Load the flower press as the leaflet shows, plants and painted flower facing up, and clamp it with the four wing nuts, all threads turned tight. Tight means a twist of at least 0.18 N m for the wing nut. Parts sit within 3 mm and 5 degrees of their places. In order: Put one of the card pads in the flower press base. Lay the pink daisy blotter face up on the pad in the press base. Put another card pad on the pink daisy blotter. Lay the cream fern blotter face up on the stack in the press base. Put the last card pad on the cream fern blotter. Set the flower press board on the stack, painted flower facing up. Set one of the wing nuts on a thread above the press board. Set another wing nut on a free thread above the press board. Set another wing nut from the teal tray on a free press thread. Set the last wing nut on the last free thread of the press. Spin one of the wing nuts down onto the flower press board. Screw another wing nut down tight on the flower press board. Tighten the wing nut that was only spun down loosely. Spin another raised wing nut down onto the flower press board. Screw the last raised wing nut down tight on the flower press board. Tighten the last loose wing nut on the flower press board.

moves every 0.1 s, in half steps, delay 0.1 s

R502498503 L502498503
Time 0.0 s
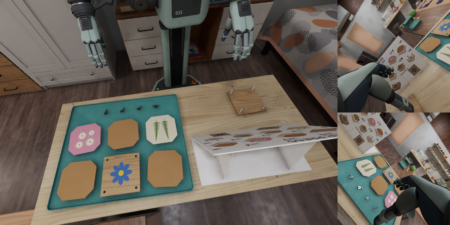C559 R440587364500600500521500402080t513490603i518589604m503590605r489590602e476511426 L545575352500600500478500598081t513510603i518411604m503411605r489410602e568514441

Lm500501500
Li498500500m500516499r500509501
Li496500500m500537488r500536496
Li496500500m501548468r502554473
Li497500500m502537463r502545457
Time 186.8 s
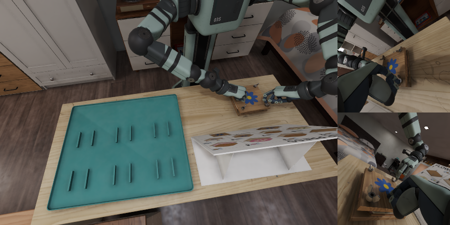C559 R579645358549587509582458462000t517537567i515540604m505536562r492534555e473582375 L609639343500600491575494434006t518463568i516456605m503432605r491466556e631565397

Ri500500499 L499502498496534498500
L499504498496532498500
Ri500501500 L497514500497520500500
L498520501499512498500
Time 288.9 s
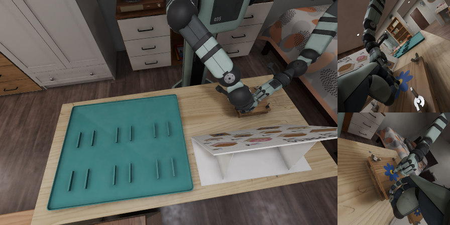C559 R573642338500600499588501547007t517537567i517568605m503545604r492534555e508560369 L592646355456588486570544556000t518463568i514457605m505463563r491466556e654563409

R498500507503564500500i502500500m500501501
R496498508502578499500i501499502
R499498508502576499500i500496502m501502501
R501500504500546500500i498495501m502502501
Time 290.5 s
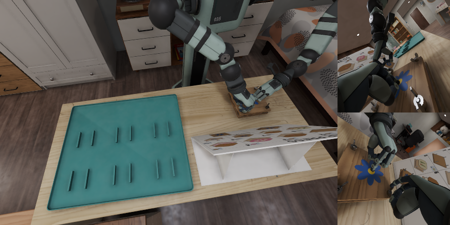C559 R574642342500600500581500442008t517537567i523569606m503546606r492534555e494557371 L592646354456588486570544556000t518463568i514456606m505463563r491466556e654563409

Ri494493500
Ri495495499m501499499
R497500500i495499498 Li498497500
Ri495506498m500500501
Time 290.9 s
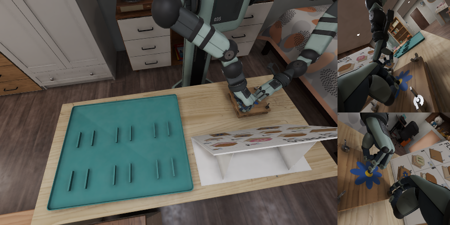C559 R574642342500600500577500436004t517537567i517563606m504545605r492534555e497556370 L592646354455588486570544556000t518463568i514456606m505463563r491466556e654563409

Ri496506498m499501501
Ri499508499m498501502 Li499497500
Ri503510499
R499500496500504500500i506511501 Li499498500
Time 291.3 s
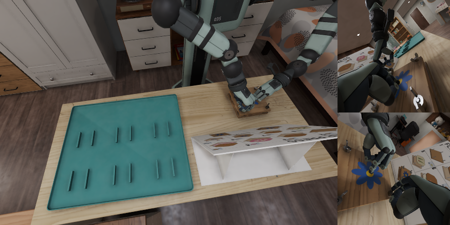C559 R574642343500600500577500436007t517537568i515568604m503546606r492534555e497556371 L592646354456588486570544556000t518463568i514456606m505463563r491466556e654563409

R502502499500532500500i506504501m500499499
R507502505500562500500i505497502m501499499 Li499498500
R511500507500576500500i500493501
R512500506500576500500i496490500
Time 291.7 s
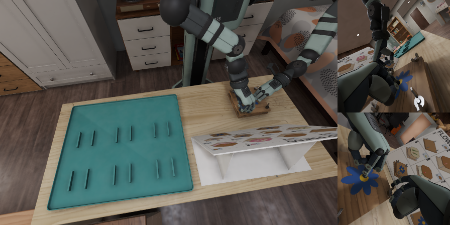C559 R575642343500600500554500416010t517537567i522574605m503546606r492534555e503555370 L592646354456588486570544556000t518463568i514457605m505463563r491466556e654563409

R508498504500550500500i494487499m501500499
R501500502500518500500i495486498m501500498 Li499498500
Ri496489498
Ri497496499m501499498
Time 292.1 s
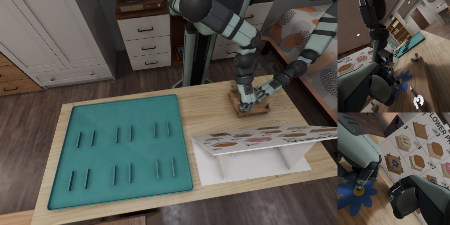C559 R576642343500600500526500404003t517537567i516560604m504546605r492534555e517553371 L592646354455588486570544556000t518463568i514456606m505463563r491466556e654563409

Ri498506501
Ri501513501m500498500
Ri504514501m499498502 Li499499500
R498500497500502500500i506514501m499496501
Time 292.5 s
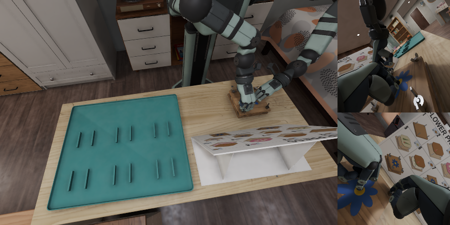C559 R576642344500600500527500404004t517537567i516562605m504546604r492534555e517553371 L592646354455588486570544556000t518463568i514456606m505463563r491466556e654563409

R502500496500524500500i507514500m499497501e526510500
R507502499500552500500i502503500m499500500
R507502502500546500500i498495500m500502500 Li499499500
R504500502500520500500i496492500m501503500
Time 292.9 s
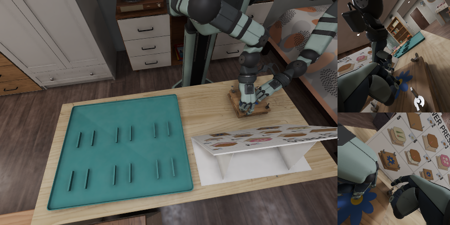C559 R577642343500600500503500400010t517537567i522576605m503544606r492534555e523555372 L592646354455588486570544556000t518463568i514457605m505463563r491466556e654563409

Ri496492500m502504499
Ri496489499m502504499
Ri496488499m502504499
Ri497489498m500502500
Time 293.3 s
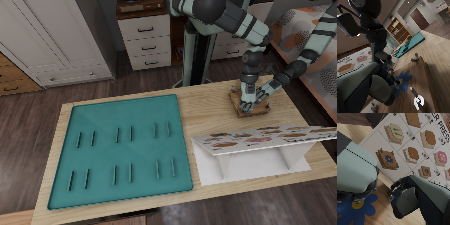C559 R577642343500600500499500400007t517537567i517566605m504547604r492534555e527555373 L592646354455588486570544556000t518463568i514457605m505463563r491466556e654563409

Ri498494499m499501501
R500498500i500503500m498498502
Ri502511501m498495501
Ri505514501m499493500
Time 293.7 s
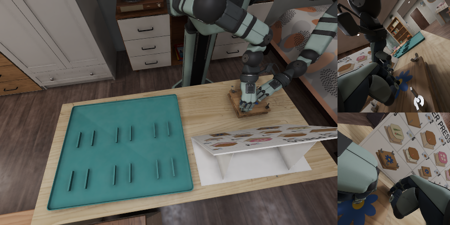C559 R578642343500600500499500400004t517537567i516561604m503547605r492534555e527555373 L592646354455588486570544556000t518463568i514457605m505463563r491466556e654563409

Ri505514500
R499502498i502506500m501499500
R497502500500492500500i499497500m501503500 Li499500499
R492500499500464500500i498494500m501504500
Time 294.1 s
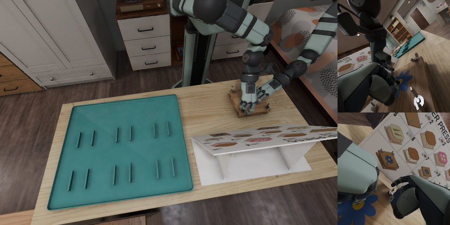C559 R578642343500600500500500400008t517537567i520575605m503541605r492534555e527555373 L592646354455588486570544556000t518463568i514457605m505463563r491466556e654563409

R490496497500442500500i498494500m501507500
R490488497500448500500
R492482499502462499500m500502500
R493478498502468499500m500499500
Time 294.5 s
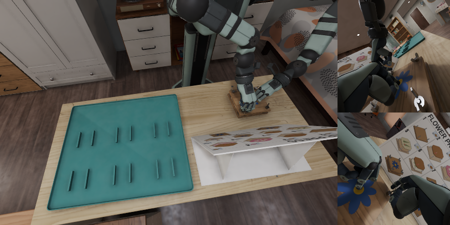C559 R576641343499600500535500406008t517537567i518568605m504548605r492534555e515553371 L592646354456588486570544556000t518463568i514457605m505463563r491466556e654563409

R496480498500474500500 L501516504
R497488500500484500500m500498500 L501490504
R500494500500496500500 L508466507506500498500
R501496502500506500500 L530452512509498505500i500501499
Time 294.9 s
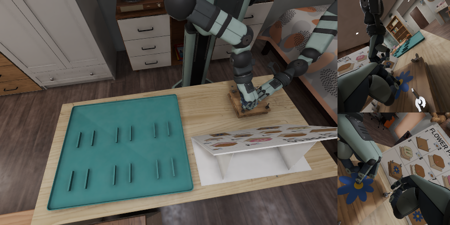C559 R575637343500600500549500413007t517537567i518568605m504546605r492534555e507551372 L592644354457589488570542557000t518463568i514459605m505463563r491466556e654561410

R502498506499508498500 L548466516512496509500i500499500
R502502506500506500500 L538508513511498507500
R502504503500504500500 L522538505507498505500i500499501
R500504500 L508536501
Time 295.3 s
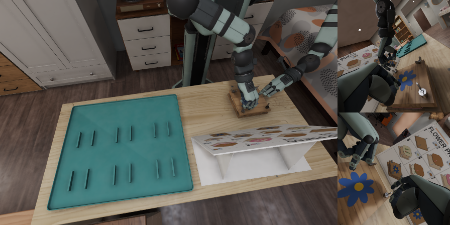C559 R576637343500600500545500411007t517537567i518568605m504545605r492534555e508550372 L600641357452588493567541562000t518463568i515461604m505463563r491466556e659558414

R497502500500502500500 L501524502
L497520502
L498518504
R498500501 L498520504
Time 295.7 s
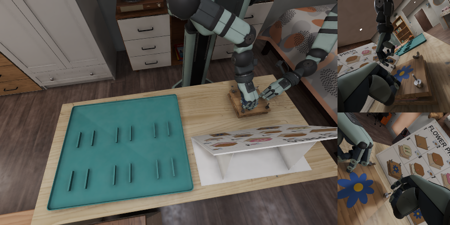C559 R576637343500600500544500410007t517537567i518568605m504545605r492534555e509551372 L601645357451587493566542562000t518463568i515461604m505463563r491466556e659563413

hold
hold
R496512498
R493524498e495522491 Li499499500
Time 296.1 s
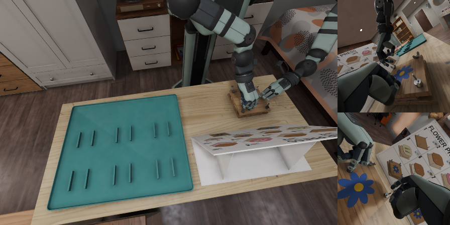C559 R576638343500600500544500410007t517537567i518568605m504545605r492534555e509551372 L601645357451587492566543562000t518463568i515461604m505463563r491466556e659564413

R496526498
R499522498500504500500
R504514502500532500500 Li499498501
R508504504502562499500 Li499497501
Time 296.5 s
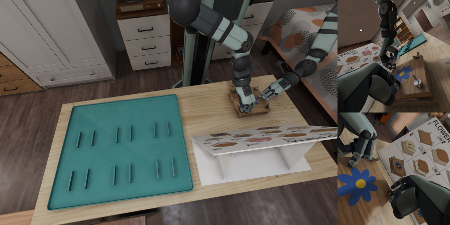C559 R575643343500600500540500408007t517537567i518568605m504545605r492534555e510555370 L601645356451587492566543562000t518463568i515461604m505463563r491466556e659564413

R512500503500576500500 Li499497501
R511500501500578500500e610500530 Li499498500
R512500499500578500500e613490546 L497518502503500498500i499498500
R509498495500578500500m499501501e611490557
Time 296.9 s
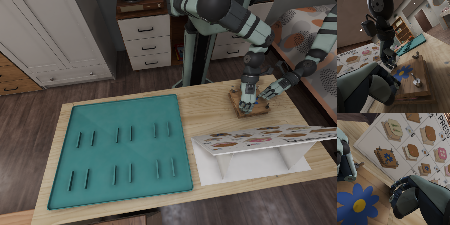C559 R578644343500600501484501401007t517537567i518568605m504545605r492534555e530555374 L601646357451587493566543562000t518463568i515461604m505463563r491466556e659564413

R509498495500578500500i499499500e603504559
R508498494500570500500i499499501m499501501e583526547
R503498495500544500500i498499501
Rm500500499
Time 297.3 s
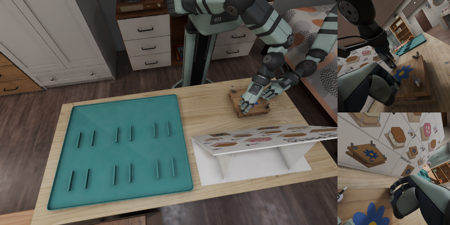C559 R580643342500600500435500424008t517537567i518568606m503547606r492534555e551556385 L601646357451587493566543562000t518463568i515461604m505463563r491466556e659564413

Ri498498500m501498498
Ri498498499m502498497
Ri499501498m502497498
Ri500503498 Li499497501
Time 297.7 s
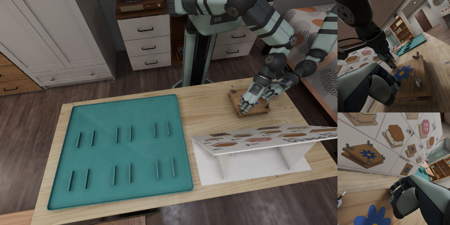C559 R580643342500600500434500425007t517537567i517567606m504546604r492534555e553557386 L601646357451587493566543562000t518463568i515461604m505463563r491466556e659564413

hold
Ri501502500m500498501
R498498501500490500500i501501501m499498501 Li499497501
R496498501500470500500i501499502m498498501 Li499497501
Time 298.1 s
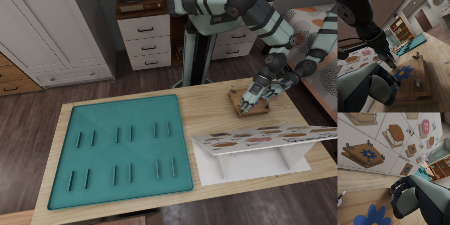C559 R580643342500600500434500424008t517537567i518569604m504546605r492534555e553557386 L601646357451587493566543562000t518463568i515461604m505463563r491466556e659564413

R492500503500454500500 Li499496501
R491500505499450498500m498500500 Li499497501
R494494505499456498500i499499500m500501500
R494486502500462500500 Li499496501
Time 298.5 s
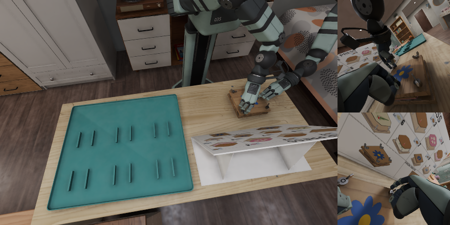C559 R579643343500600500463500407006t517537567i518568606m502544606r492534555e546551384 L601646357451587493566543562000t518463568i515460604m505463563r491466556e659564413

R494480502500466500500m501501500 Li499497501
R493480501500470500500i500500499 Li499497501
R494484499500470500500 Li499496501
R496490498500468500500
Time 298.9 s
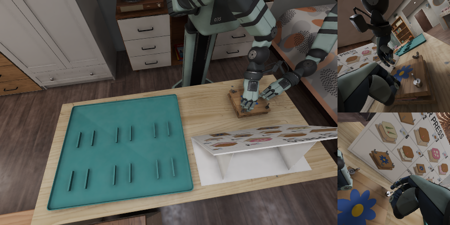C559 R578639343500600500488500401007t517537567i517567605m503545606r492534555e538544383 L601645357451587493566543562000t518463568i514460605m505463563r491466556e659564413

R496496495500458500500
R497498492500442503500 Li499495501
R495500491498428504500
R495500491497420502500e419502475
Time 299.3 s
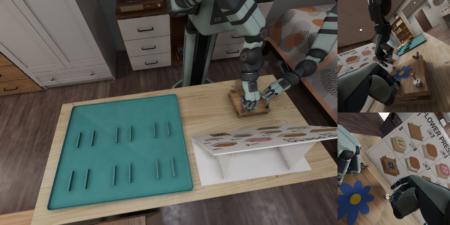C559 R578638342498600499526500403007t517537567i518568605m503545606r492534555e529540381 L601646357451587493566543562000t518463568i515460604m505463563r491466556e659564413

R494500492497418502500e417510476
R494500492498418504500e430514482
R497500492498416504500
R497500492498416504500
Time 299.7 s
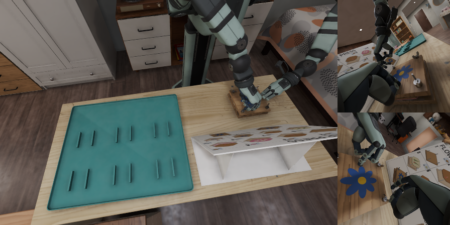C559 R577638341497600496577500437007t517537567i518568605m503545606r492534555e512541377 L601646357451587493566542562000t518463568i515461604m505463563r491466556e659564413

R495502491498416504500
R495500491498416504500
R495500494498416504500 Li499494502
R496502495498418504500
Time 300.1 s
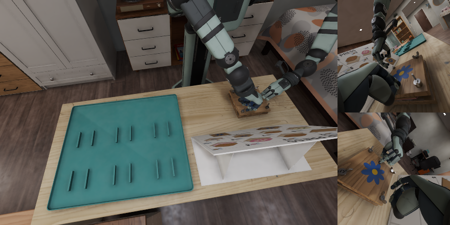C559 R577638339497600493600502496007t517537567i518568605m503545606r492534555e508545375 L601646357451587493566542562000t518463568i515461604m505463563r491466556e659564413

R497500492497418502500
R497500492497418505500 Li499495501
R495502494497418505500
R495502494498418504500 Li499496501
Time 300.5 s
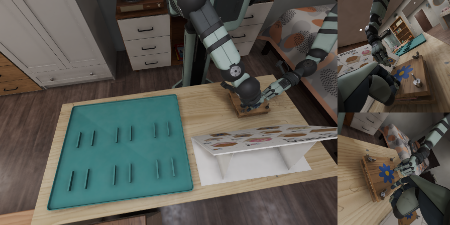C559 R577638337500599490583506556007t517537567i518568605m503545606r492534555e515551372 L601645357451587493566543562000t518463568i514459605m505463563r491466556e659564413

R495502494497418505500
R496500495497422505500 Li499495501
R496500495498432504500 Li499496501
R495500497498448504500
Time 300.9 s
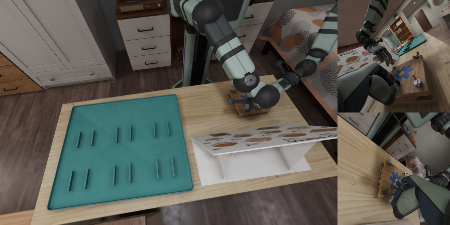C559 R576638336504599489535509593007t517537567i518568605m503545606r492534555e527562371 L601645357451587493566543562000t518463568i514459604m505463563r491466556e659564413

R496500498500468503500 Li499497501
Li499498501
R497502500500498500500
hold
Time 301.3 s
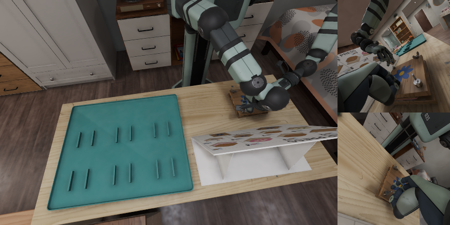C559 R576638335505599489516510598007t517537567i518568605m503545606r492534555e532568371 L601645357451587493566543562000t518463568i514459604m505463563r491466556e659564413

hold
Li499498501
hold
Li500499500
hold
R496498501
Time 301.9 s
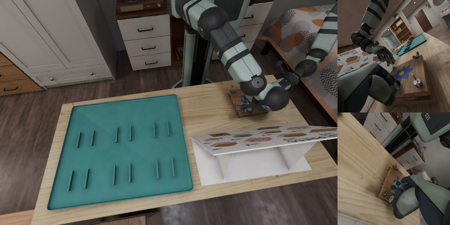C559 R576638335505599489516510598007t517537567i518568605m503545606r492534555e532568371 L601645357451587493566543562000t518463568i514460605m505463563r491466556e659564413

Li499499501
Li499498501
R498500501 Li499499501
hold
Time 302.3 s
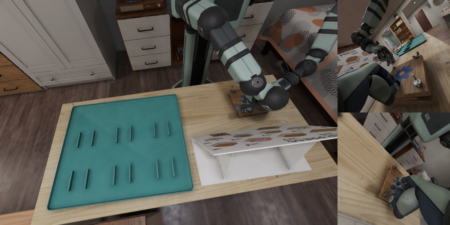C559 R576638335505599489516510598007t517537567i518568605m503545606r492534555e532567371 L601645357451587493566543562000t518463568i514460605m505463563r491466556e659564413

R497502500500502500500 Li500499500
R496508501500508500500 Li499498500
R496516501500512497500
R496518501500508497500 Li499498500
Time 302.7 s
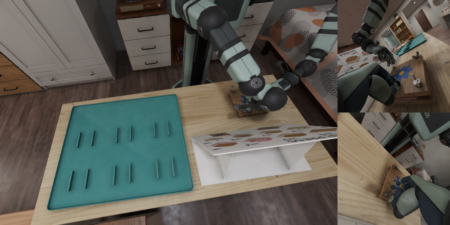C559 R575639335504599489520510598007t517537567i518568605m503545606r492534555e531567371 L601646357451587493566543562000t518463568i515461604m505463563r491466556e659564413

R496520501500508500500
R494514502503534498500
R491506505508564494500
R488500504512576496500
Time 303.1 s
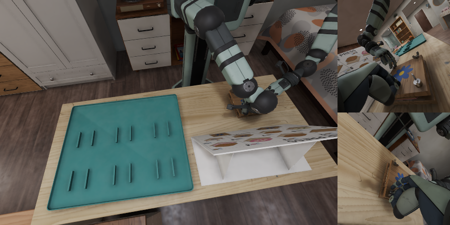C559 R575643335504599489533509594007t517537567i518568605m503545606r492534555e528566370 L601646357451587493566543562000t518463568i515461604m505463563r491466556e659564413

R489500506513576497500
R493500508513578500500e440470499
R495500509511578501500m501500499e440472501
R495500509507578499500i499500501m501500498
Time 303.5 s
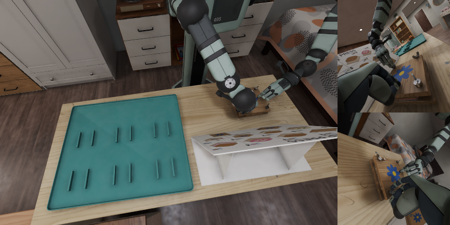C559 R573643337500600498585501553007t517537567i518567605m503546606r492534555e515558369 L601646357451587493566543562000t518463568i515461604m505463563r491466556e659564413

R497498510504572499500i499501501
R498498507502544499500i498501501
Li499497501
Ri498500499m500499500
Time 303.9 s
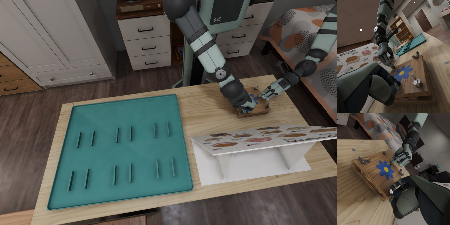C559 R572643339500600500599500515008t517537567i518568606m504546605r492534555e505553371 L601646357451587493566542562000t518463568i515461604m505463563r491466556e659564413

Rm500498501 Li499497501
Ri499501498m500497501 Li499495501
Ri499500498
R502498499i500501499m499498500
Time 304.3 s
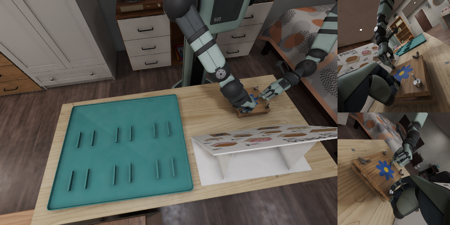C559 R572643339500600500599500515007t517537567i517568605m504545606r492534555e505553371 L601646357451587493566543562000t518463568i514460604m505463563r491466556e659564413

Ri500501500
Ri500500502m499500499
Ri500497502m500502498
Ri500496502m501504499
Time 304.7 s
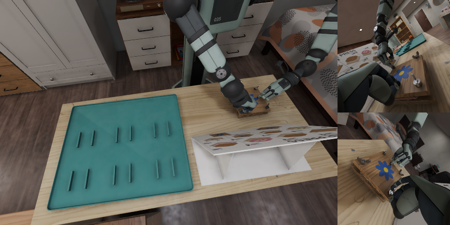C559 R573643339500600500599500515006t517537567i518567605m502544605r492534555e506553371 L601646357451587493566542562000t518463568i515460604m505463563r491466556e659564413

Ri500499501m501502500
R498502501500518500500i500501500
R499502506501552502500i500504499m501499501
R500500510500572500500i499506498m500498502
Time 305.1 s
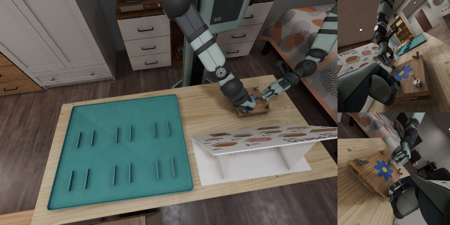C559 R573643339500600500600500503006t517537567i519565606m503547605r492534555e505552371 L601646357451587493566542562000t518463568i515460604m505463563r491466556e659564413

R503500510500578500500i497506498m500496501
R503500508502562499500i496507498
R501500502499528498500i496507499m500496498
R499500498i497505500m500498497 Li499495501
